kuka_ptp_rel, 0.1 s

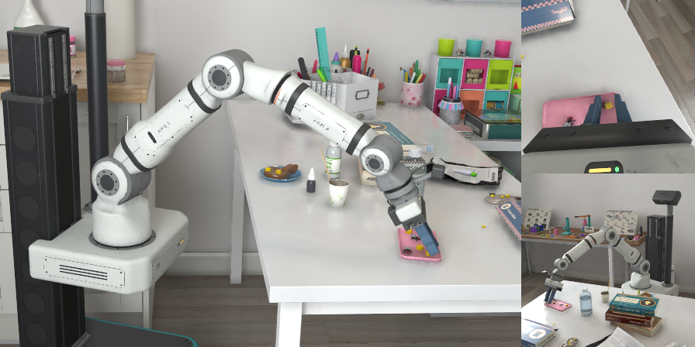R joints 9 40 76 14 33 -24, 809 -86 27, 54 5 -84, 9 -100 0, 23. Torso joints 225. Base. Camera 827 -1571 662, -24 91 -32, 96 27 4

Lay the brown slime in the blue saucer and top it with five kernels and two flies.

PTP_REL {A1 -0.02, A2 0.11, A3 -0.10, A4 -0.01, A5 -0.02, A6 0.02}
